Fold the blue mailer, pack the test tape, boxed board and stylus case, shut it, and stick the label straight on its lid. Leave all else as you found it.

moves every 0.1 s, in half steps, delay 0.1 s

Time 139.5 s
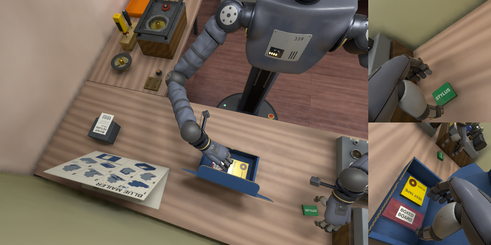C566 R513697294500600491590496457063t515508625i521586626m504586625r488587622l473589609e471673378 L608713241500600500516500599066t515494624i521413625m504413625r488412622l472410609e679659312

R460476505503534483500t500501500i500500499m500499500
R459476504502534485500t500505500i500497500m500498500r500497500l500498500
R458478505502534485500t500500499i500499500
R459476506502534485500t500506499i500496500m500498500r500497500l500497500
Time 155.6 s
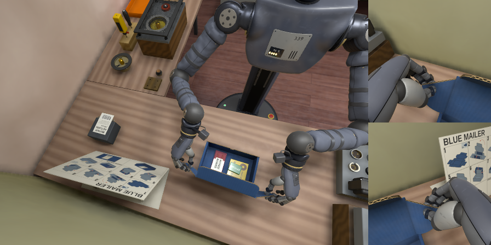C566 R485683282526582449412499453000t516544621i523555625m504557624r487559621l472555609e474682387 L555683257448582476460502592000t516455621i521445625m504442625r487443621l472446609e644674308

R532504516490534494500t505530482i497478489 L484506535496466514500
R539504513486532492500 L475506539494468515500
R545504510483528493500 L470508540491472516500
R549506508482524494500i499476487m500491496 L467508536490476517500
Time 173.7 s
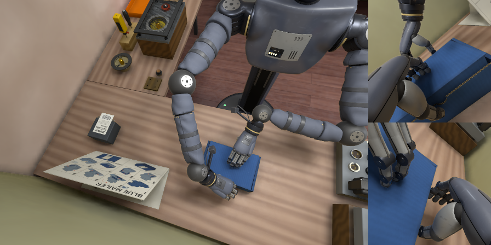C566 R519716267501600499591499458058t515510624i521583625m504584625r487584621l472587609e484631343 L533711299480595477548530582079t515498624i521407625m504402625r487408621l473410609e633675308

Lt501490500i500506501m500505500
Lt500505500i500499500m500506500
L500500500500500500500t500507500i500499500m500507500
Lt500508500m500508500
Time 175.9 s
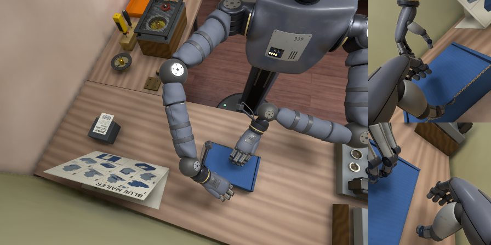C566 R511701268506600493583491445053t515514624i521582625m504582625r487583621l473584609e474621351 L536702298482596480560527576066t515493624i521412625m504413625r488411621l473410609e637667303

R444476532487532486500t500501500i500497500r500497500l500498500 L515482470501534491500t501481499i500510500m500505500r499505500l500504500
R444476532487532486500t500505500i500497500l500499500 L515484470501534491500t500498500i500501500m500501500r500504500
R446476533489532487500t499498500m500497500r500497500l500498500 L515486470502532492500t500488499i500508500m500506500r500505500l500504500
R439476537489532487500m500498500l500498500 L514484471502532492500t499506500i500501500m500503500
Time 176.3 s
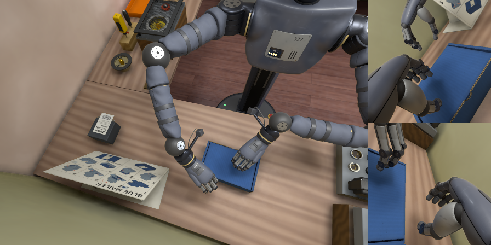C566 R501696273513598483568478430047t515517624i521578625m504580625r487580621l473582609e463619363 L539699293484597485576522561052t516484624i521417626m504416625r487415621l473414609e644660299

R430478540488530489500t500499500i500498500m500497500r500498500l500497500 L515484470500534493500t499501500i500504500m500504500r500504500l500504500
R417482547488528489500t500504500i500497500m500499500 L515486470500534493500m500503500r500504500
R408486551490524490500t500500499i500499500r500498500 L515486470501532491500t500499500i500503500m500504500r500504500l500504500e520444486
R403494555492518491500t500501500m500499500r500499500 L514484471501532491500t501495500m500501500r500504500
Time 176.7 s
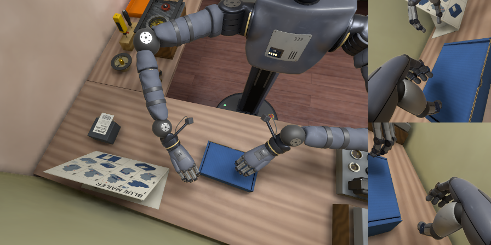C566 R485691281517594471549467419043t515518624i521576625m504577625r487578622l473579609e453620382 L542696286486598489590517540049t515485624i521421626m504421625r487420621l473418609e651651297

R401498556495512493500t500499500r500499500 L514484471501534491500t501484498i500508499m500503500r500505500l500505500
R399500555497508494500 L515484470501534491500t500498500i500502500m500501500
R400502553497508494500t500501500i500499500r500499500l500499500 L515484470501534491500t501488498i500509499m500506500r500505500l500505500
R402502554496508495500 L514486469501534491500t499503501i500502500m500503500r500503500
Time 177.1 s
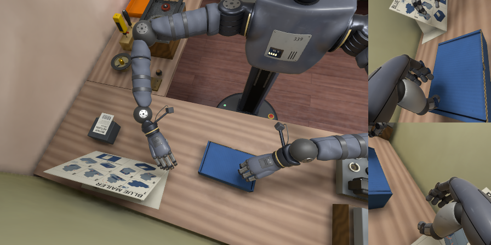C566 R460691294520592465538460416044t515518624i521576625m504576625r487577622l473579609e448627402 L546692279491599492599510513036t515476624i521427625m504424625r487426622l473424609e653638294

R401502556496506495500 L514486471501534491500t500499500i500504500m500505500r500505500l500505500
R401502556496506495500 L513484473501532491500m500505500
R401502556496508495500i500499500 L513484473500532493500t500494499i500503500m500501500r500504500l500504500
R401502556496508495500m500499500 L511488477501530494500t500499500m500502500
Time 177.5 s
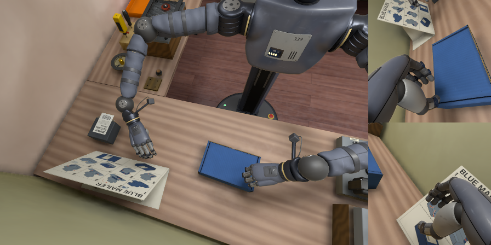C566 R441691304521590462533457416042t515518624i521576625m504576625r487576622l473578609e448629409 L549690274496600494600504492030t515475624i521431625m504430625r487430621l473428609e651637294

R402502557496510495500r500499500l500499500 L510492483501524494500t500492498i500505499m500502499e483494497
R408502562494514499500m500499500 L506496490t502480494i500512497m500508498
R415502571490520501500i500499500 L502498497498504499500t500499500i500501500m500501500
R422500579488526505500t500501500m500499500 Lt501492498i500504499m500503500
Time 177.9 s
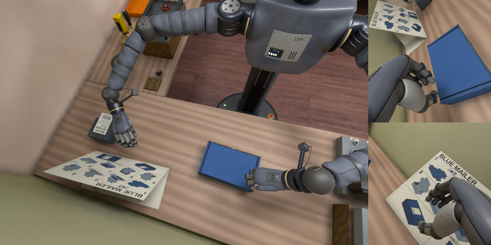C566 R420691317519588456524452416041t515518624i521575625m504575625r487575622l473578609e448631413 L551688270498600495598501479010t516461621i521439623m504434624r487432621l473430609e648636293

R428500583487530506500r500499500l500499500 Lt499514504i500493502m500498501
R436502583484532507500t500505500i500497500m500499500
R438504582483532509500t500501500i500499500
R439504580485534510500i500501500
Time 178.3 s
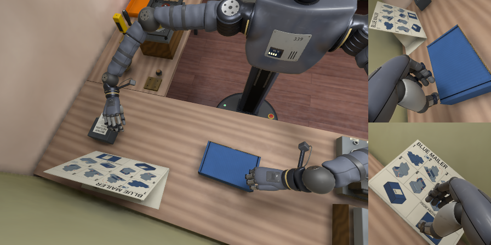C566 R404691334504583444508443418037t515521624i521573625m504574625r487575622l473577609e449631426 L551688271498600495598501478023t515472624i521434625m504433625r487432621l473430609e648636293

R438504582486534508500i500501500 Lt500501500
R440504583484534507500
R441502581483534509500t500501500i500499500r500499500l500499500
R440504579483532509500t500501500m500499500
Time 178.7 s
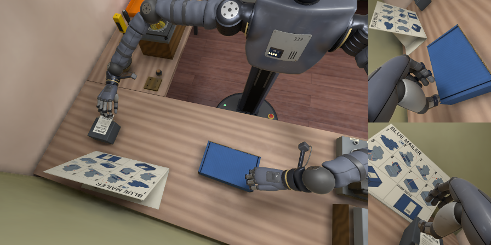C566 R390692351484575436491434425039t515520624i521573625m504574625r487575622l473577609e451629436 L551688271498600495598501478026t515474624i521433625m504433625r487432621l473430609e648636293

R442504575485532510500
R455502557489526507500
R471500538493516505500
R484500519496508502500
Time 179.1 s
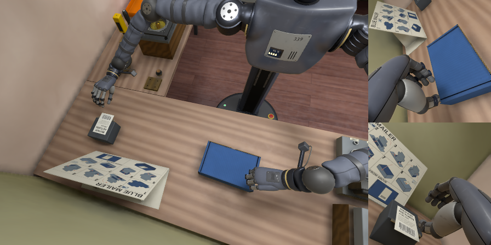C566 R378692365466567434481427435037t515521624i521573625m504573625r487574622l473576609e452629438 L551688271498600495598501478026t515474624i521433625m504433625r487432621l473430609e648636293

hold
hold
hold
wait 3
L502498501
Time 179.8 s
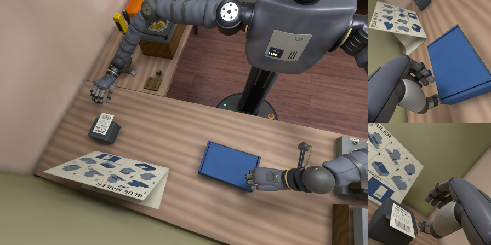C566 R377692367465566434480426436037t515521624i521573625m504573625r487574622l473576609e452629438 L551688271498600495598501478026t515474624i521433625m504433625r487432621l473430609e648636293

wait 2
L500500500
hold
R500508500
R499526497
R495548493500498500500
